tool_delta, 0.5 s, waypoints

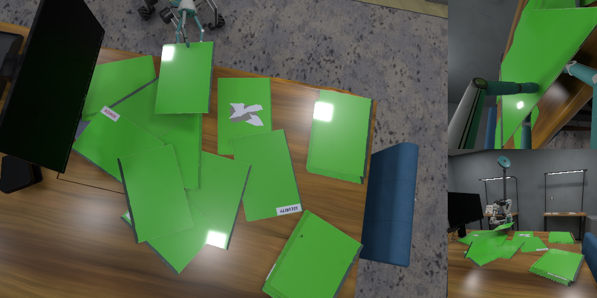R -155 1299 796, -1 20 -98, 22 96 19, 62, tips 0 22 185, 35 30 199, -34 29 200. Base. Camera 1418, 1 97 25, 100 -1 0

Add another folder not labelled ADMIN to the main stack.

R493436525523525565503t500517487i499490500m501490499 B500500500
